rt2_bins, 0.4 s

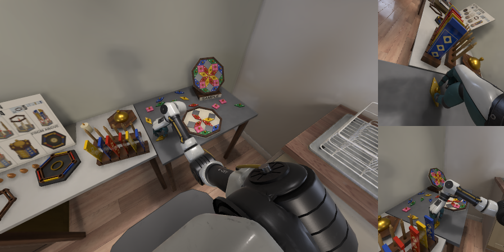R 540 -164 808, 1 2 -100, 45 89 3, 11, tips 15 29 124, 15 65 125, 7 43 74, -10 40 66, -21 39 60. Base. Camera 79 -47 1433, 53 -37 -76, -55 -84 2

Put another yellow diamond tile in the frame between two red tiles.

0 127 128 127 128 128 128 246 128 130 128 128 124 128 128 128 128 128 128 128 128 128 128 128 128 128
